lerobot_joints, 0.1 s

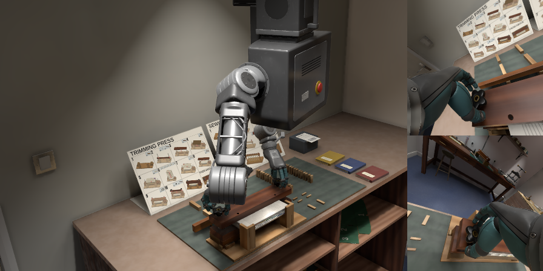R joints 41 54 -107 128 65 -52 -71, 92 -119 160, 1 1 -100, -81 59 0, 58, tips 15 10 124, 24 84 125, 6 84 125, -10 41 66. L joints -40 52 -41 135 -36 -61 79, 183 194 162, 0 0 -100, -100 -4 0, 59, tips 15 -10 124, 24 -84 125, 6 -84 125, -10 -40 66. Torso joints 755. Base. Camera -661 1316 1059, 57 -72 -39, -80 -60 -6
{"right_j1.pos": 41.0, "right_j2.pos": 53.6, "right_j3.pos": -107.2, "right_j4.pos": 127.8, "right_j5.pos": 65.3, "right_j6.pos": -51.9, "right_j7.pos": -71.4, "right_grip.pos": 61, "right_thumb_x.pos": 14.8, "right_thumb_y.pos": 10.2, "right_thumb_z.pos": 124.2, "right_index_x.pos": 24.0, "right_index_y.pos": 83.7, "right_index_z.pos": 125.1, "right_middle_x.pos": 6.2, "right_middle_y.pos": 83.6, "right_middle_z.pos": 124.8, "right_ring_x.pos": -10.2, "right_ring_y.pos": 40.6, "right_ring_z.pos": 66.1, "left_j1.pos": -39.9, "left_j2.pos": 51.9, "left_j3.pos": -40.7, "left_j4.pos": 134.9, "left_j5.pos": -35.8, "left_j6.pos": -60.9, "left_j7.pos": 78.8, "left_grip.pos": 62, "left_thumb_x.pos": 15.0, "left_thumb_y.pos": -9.7, "left_thumb_z.pos": 124.0, "left_index_x.pos": 23.8, "left_index_y.pos": -83.8, "left_index_z.pos": 125.4, "left_middle_x.pos": 6.1, "left_middle_y.pos": -83.8, "left_middle_z.pos": 125.2, "left_ring_x.pos": -10.0, "left_ring_y.pos": -40.0, "left_ring_z.pos": 65.9, "t1.pos": 755.4, "forward.pos": 0.0, "left.pos": 0.0, "turn_left.pos": 0.0}

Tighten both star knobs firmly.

{"right_j1.pos": 42.1, "right_j2.pos": 51.3, "right_j3.pos": -107.7, "right_j4.pos": 127.0, "right_j5.pos": 67.1, "right_j6.pos": -55.1, "right_j7.pos": -74.6, "right_grip.pos": 61, "right_thumb_x.pos": 14.9, "right_thumb_y.pos": 10.4, "right_thumb_z.pos": 124.2, "right_index_x.pos": 23.6, "right_index_y.pos": 83.8, "right_index_z.pos": 125.0, "right_middle_x.pos": 6.2, "right_middle_y.pos": 83.5, "right_middle_z.pos": 124.7, "right_ring_x.pos": -10.3, "right_ring_y.pos": 40.6, "right_ring_z.pos": 66.2, "left_j1.pos": -40.3, "left_j2.pos": 49.0, "left_j3.pos": -40.4, "left_j4.pos": 134.4, "left_j5.pos": -37.1, "left_j6.pos": -63.6, "left_j7.pos": 80.4, "left_grip.pos": 61, "left_thumb_x.pos": 15.0, "left_thumb_y.pos": -9.8, "left_thumb_z.pos": 124.0, "left_index_x.pos": 23.7, "left_index_y.pos": -83.6, "left_index_z.pos": 125.4, "left_middle_x.pos": 6.1, "left_middle_y.pos": -83.6, "left_middle_z.pos": 125.2, "left_ring_x.pos": -10.0, "left_ring_y.pos": -40.1, "left_ring_z.pos": 65.2, "t1.pos": 755.5, "forward.pos": 0.1, "left.pos": 0.1, "turn_left.pos": 0.0}
